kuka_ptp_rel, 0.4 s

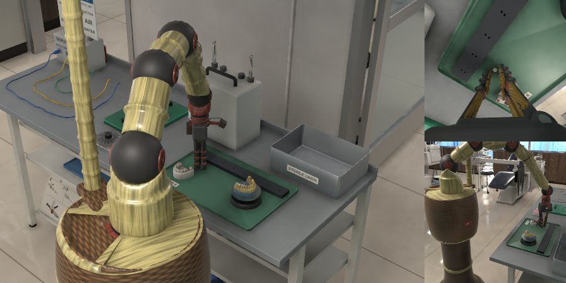R joints -50 52 31 62 0 35 -102, 469 519 29, -1 -1 -100, -47 -88 1, 19. Torso joints 418. Base. Camera -417 -1182 1355, 41 74 -54, 88 -48 0

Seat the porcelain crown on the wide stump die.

PTP_REL {A1 -0.08, A2 0.84, A3 0.01, A4 -0.56, A5 -0.01, A6 -0.29, A7 0.08}
